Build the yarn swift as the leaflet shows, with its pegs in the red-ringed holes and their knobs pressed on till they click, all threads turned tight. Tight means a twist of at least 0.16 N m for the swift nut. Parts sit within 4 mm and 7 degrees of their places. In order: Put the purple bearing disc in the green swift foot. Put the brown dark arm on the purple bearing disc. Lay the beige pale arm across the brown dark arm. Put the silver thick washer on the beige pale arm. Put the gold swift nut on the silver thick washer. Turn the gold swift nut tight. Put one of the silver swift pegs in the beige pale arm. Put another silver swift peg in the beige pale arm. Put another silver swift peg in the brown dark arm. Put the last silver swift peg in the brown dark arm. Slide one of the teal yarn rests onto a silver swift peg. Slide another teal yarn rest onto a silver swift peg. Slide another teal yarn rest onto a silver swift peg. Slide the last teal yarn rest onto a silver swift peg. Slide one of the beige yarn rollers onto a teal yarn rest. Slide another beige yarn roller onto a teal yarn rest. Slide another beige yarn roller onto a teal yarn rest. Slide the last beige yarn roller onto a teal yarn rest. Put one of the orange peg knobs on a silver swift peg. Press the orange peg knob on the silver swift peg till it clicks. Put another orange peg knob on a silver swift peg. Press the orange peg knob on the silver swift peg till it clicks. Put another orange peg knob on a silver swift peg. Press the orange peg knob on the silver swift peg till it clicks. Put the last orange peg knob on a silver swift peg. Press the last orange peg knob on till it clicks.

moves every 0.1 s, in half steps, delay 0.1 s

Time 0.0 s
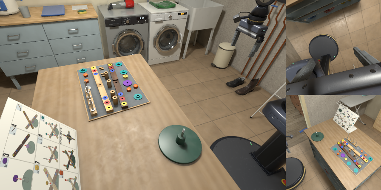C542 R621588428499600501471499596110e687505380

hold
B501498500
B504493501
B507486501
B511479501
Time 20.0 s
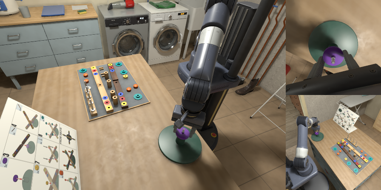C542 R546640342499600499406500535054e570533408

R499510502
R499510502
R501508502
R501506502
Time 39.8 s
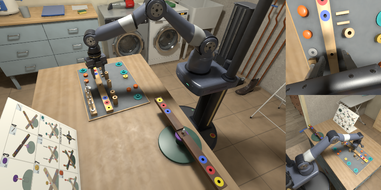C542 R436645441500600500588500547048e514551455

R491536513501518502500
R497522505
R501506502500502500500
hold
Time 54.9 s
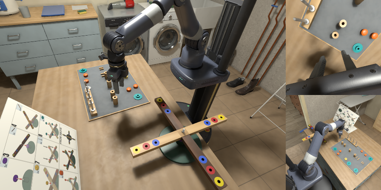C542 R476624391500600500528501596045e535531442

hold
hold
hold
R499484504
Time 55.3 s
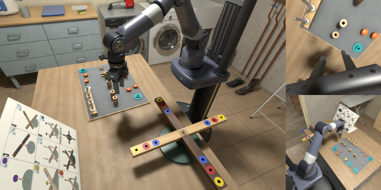C542 R475624391500600500528500596045e535531442

R494470508
R473464524500506500500
R451468540500514500500
R431478553500522500500
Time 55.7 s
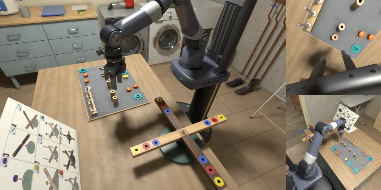C542 R467617397500600500535500594045e533530445

R424488557500524500500
R419496561500526500500
R421502560500526500500
R421508560501526502500
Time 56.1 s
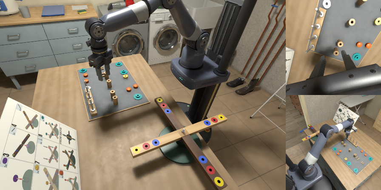C542 R452617408500600500550500586045e523537449

R419514561501526502500
R424522557500526500500
R424530557500526500500
R430540554501524502500
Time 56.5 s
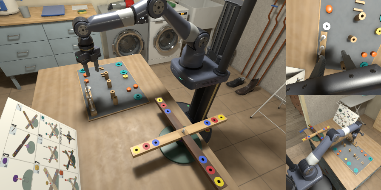C542 R434622421500600500567500574045e511549453

R435550550501526502500
R446566539501526502500
R460582529501524502500
R479584516500518500500
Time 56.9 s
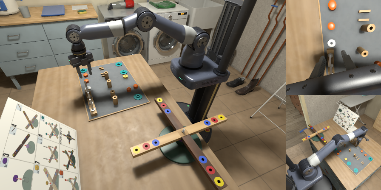C542 R422637429499600500580500560045e502566456

R493580506498514501500
R501562502
R502540501501502502500
R502520501
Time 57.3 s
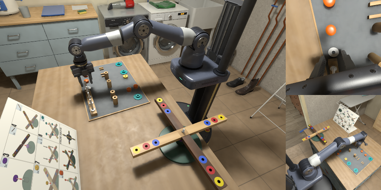C542 R421651430499600500584501555045e500573456

hold
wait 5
R502500499
hold
hold
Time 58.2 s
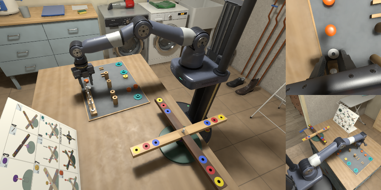C542 R421652430499600500583501555045e500573456

hold
R502506501
R504512501
R504516499
R502516499
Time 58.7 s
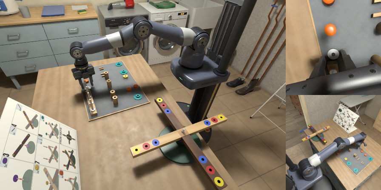C542 R421654430499600500583501555045e500574456

R501512502
R501506502
hold
hold
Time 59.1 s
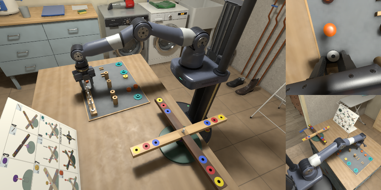C542 R421656430499600500583501555045e499575456

R502498501500500500460
R502498501500500500460
R502498501500500500460
R502498501500500500465
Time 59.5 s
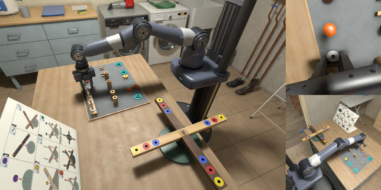C542 R421656430499600500583501555033e499575456

hold
hold
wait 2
R501480502
R501456502
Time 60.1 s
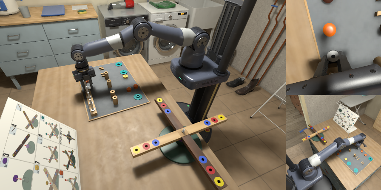C542 R421655430499600500583500555032e499574456

R502428501
R506412498
R516400490500496500500
R534404479500492500500
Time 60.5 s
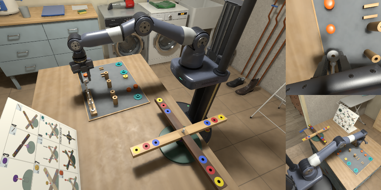C542 R422637429499600500583501556032e502565456

R556422462500486500500
R575442449499482498500
R588458441499482498500
R589466439500482500500
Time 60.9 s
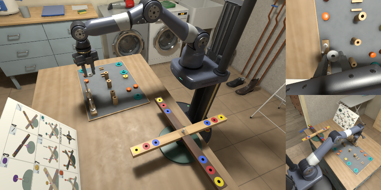C542 R437624418499600500576501566032e514547452

R589474437500482500500
R591478437500480500500
R589482439499480498500
R591482438499482498500
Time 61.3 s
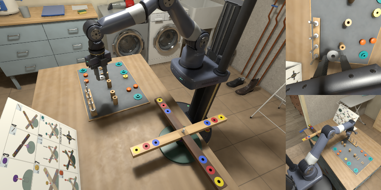C542 R457619404499600500565501576031e526535448

R591486438500482500500
R593488436500482500500
R593490436499482498500
R589490439499482498500
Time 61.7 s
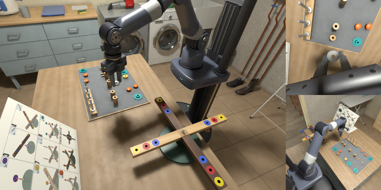C542 R477617390499600500554500584032e537529443

R591492437498480501500
R591494437498480501500
R591494438500482500500
R591496438499482498500
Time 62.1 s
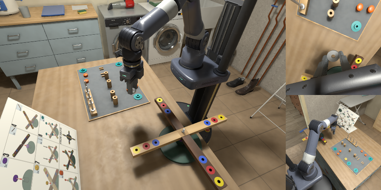C542 R497615376499600500541501591032e547526438

R589496437499480498500
R587498439500480500500
R589500439498482501500
R589500437498482499500
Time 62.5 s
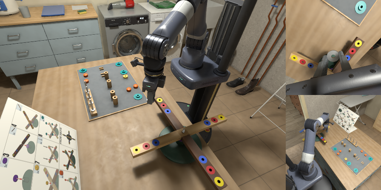C542 R517615362499600500527501596031e556526432

R589502437499482498500
R589504439500482500500
R586504442500482500500
R575506449499484498500
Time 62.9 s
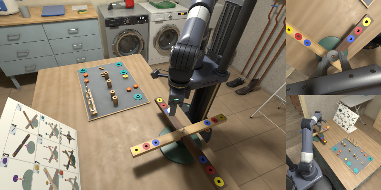C542 R537616348499600500513500599032e563529424

R556510460498490499500
R537510476498496501500
R518506489
R504504499
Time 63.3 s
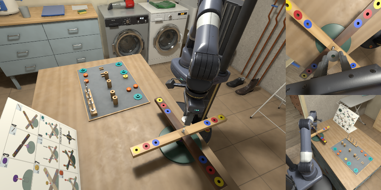C542 R546619341499600499509501600032e567532420

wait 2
R501498502
hold
R501500502
R501512502
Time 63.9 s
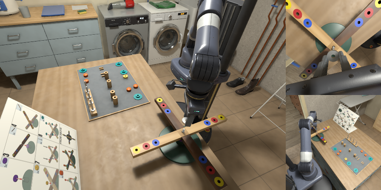C542 R546619341499600499509501600032e567532420

R501526502
R501534504
R501534504
R502532501
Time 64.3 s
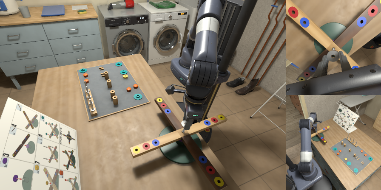C542 R546626342499600499509501600032e566534418

R502532501
R501524502
R499518502
R499516502
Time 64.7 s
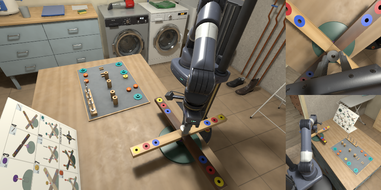C542 R546632341499600499509501600032e566536416

R501516502
R501514502
R501514502
R501512502
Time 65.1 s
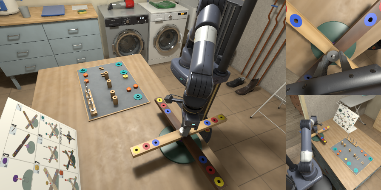C542 R546636341499600499509501600032e565538415

R501508502
hold
hold
hold
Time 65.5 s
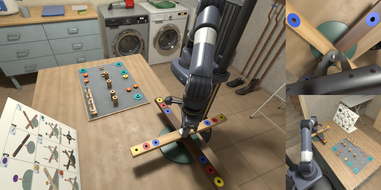C542 R546637341499600499509501600031e565538415

hold
R501500502500500500514
hold
hold
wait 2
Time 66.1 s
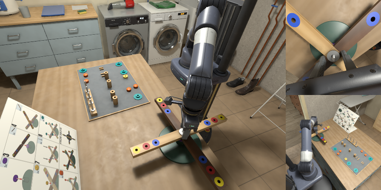C542 R546637341499600499509501600045e565538415

hold
hold
hold
R499498504
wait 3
R501482502
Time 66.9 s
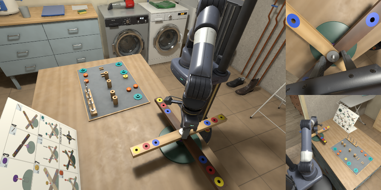C542 R546637342499600499509501600045e565538415

R499464504500498500497
R490450523500494500500
R475446546500488500500
R461462570500478500500
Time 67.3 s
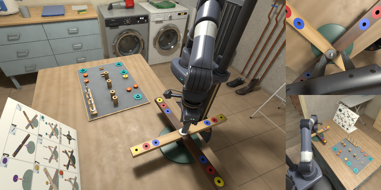C542 R543628346499600499504501600042e565532421

R449482588500470500500
R445496595500468500500
R447504595500466500500
R447508595502466499500
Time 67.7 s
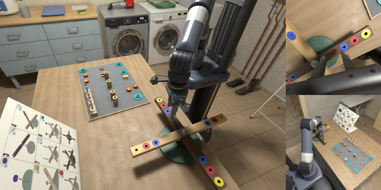C542 R530627369500600499476501597042e561523433

R447510595502466499500
R447512595500466500500
R447512595500466500500
R446514593502466499500
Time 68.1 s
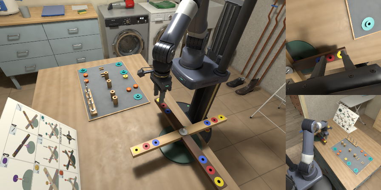C542 R519629386500600499455501589042e557519443

R445516595502466499500
R445516595501466502500
R448518592501466502500
R448520592500464500500
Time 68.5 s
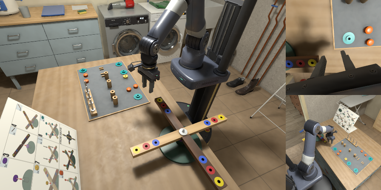C542 R507633407500600500434500575042e551517451

R446520593500464500500
R446520593501466502500
R448520592501466502500
R448522592502466501500
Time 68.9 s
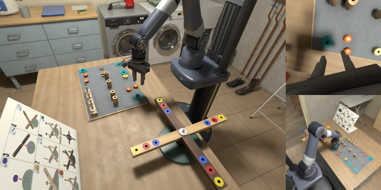C542 R494638427500600499417500555042e545518459

R446524593502466501500
R448526591500466500500
R448526591500466500500
R450526586501468502500
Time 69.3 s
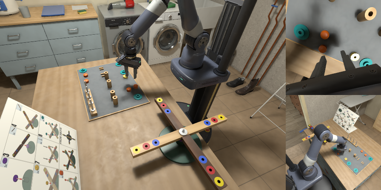C542 R482643447500600500405500532042e535521466

R456526576501470502500
R469522554500480500500
R479520537
R490512517501498502500
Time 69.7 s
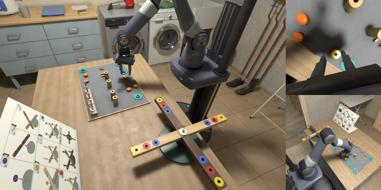C542 R475649460500600500401500517042e528525471

R499504504
hold
hold
hold
hold
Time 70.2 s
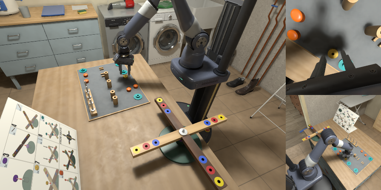C542 R474650460499600500401499517042e528525472

hold
R502500499
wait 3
R502508499
R502518499
R502522501
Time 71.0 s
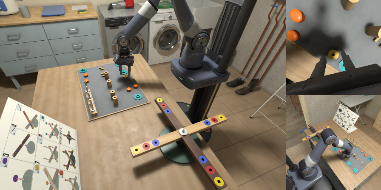C542 R474652460499600500401499517042e527526471

R502520501
R502514501
R500508500
R500504500
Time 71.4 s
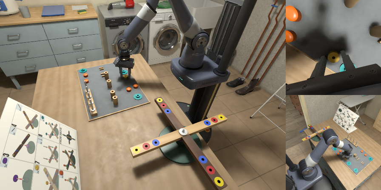C542 R475655460499600500401499517042e524528471

hold
hold
R502498501500500500460
R502498501500500500460
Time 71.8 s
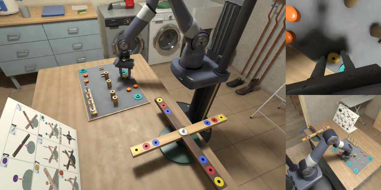C542 R475656460499600500401499517036e524528471

R502498501500500500463
hold
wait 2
R500482500
R503466495500498500500
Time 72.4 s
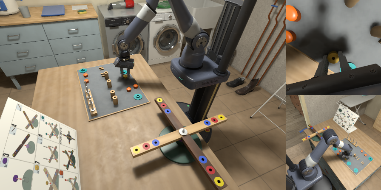C542 R475655460499600500401499517029e525527471

R518456473500492500500
R534452448500482500500
R545454428500472500500
R550460416500466500500
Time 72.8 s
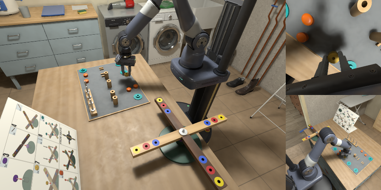C542 R479646452499600500400499507029e534521467

R553466413500464500500
R553468413499464498500
R553470413499464498500
R553470411498464501500
